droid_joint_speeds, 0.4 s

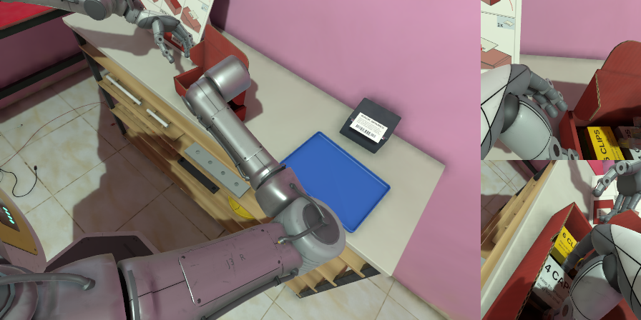R joints 57 35 -63 109 50 -58 -3, 630 22 796, 30 -6 -95, 18 98 0, 33, tips 13 17 134, 16 83 135, 7 48 68, -11 47 60. L joints 48 69 -56 110 83 -30 62, 659 200 859, -14 -75 -64, -99 7 13, 53, tips 13 -16 134, 25 -86 135, 7 -86 135, -12 -86 131. Torso joints 616. Base. Camera 230 -359 1372, 45 30 -84, 66 -75 9

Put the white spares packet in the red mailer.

[0.02, 0.00, 0.01, 0.02, 0.01, -0.02, 0.01, 0.66, -0.001, -0.014, 0.000, -0.001, 0.013, 0.001, 0.000, 0.000, 0.000, 0.000, 0.000, 0.000, -0.07, -0.11, -0.03, 0.06, -0.38, 0.01, 0.30, 0.48, 0.000, 0.000, 0.000, 0.000, 0.000, 0.000, 0.000, 0.000, 0.000, 0.000, 0.000, 0.000, 0.000, 0.000, 0.000, 0.000]
